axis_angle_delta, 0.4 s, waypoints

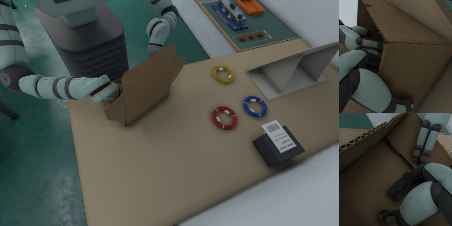R 478 -34 15, 0 0 -100, -9 100 0, 24, tips 12 21 104, 18 57 105, 4 57 105. L 462 104 37, 52 11 -85, -18 98 1, 36, tips 13 -16 104, 17 -67 105, 4 -64 105. Base. Camera 855 -199 628, -34 38 -86, 61 79 10

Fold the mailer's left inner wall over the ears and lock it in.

right position: 0.0 0.0 -0.7; rotation: 0.67 0.71 0.22 0.2; gripper: 2.4; thumb: 0.1 0.1 0.0; index: 0.0 0.1 0.0; middle: 0.0 0.1 0.0
left position: 0.1 0.1 -0.4; rotation: 0.81 -0.58 0.05 1.4; gripper: 1.8; thumb: 0.1 -0.6 -0.1; index: 0.0 0.5 -0.1; middle: 0.0 0.1 0.0
base: 0.0 0.0 0.0
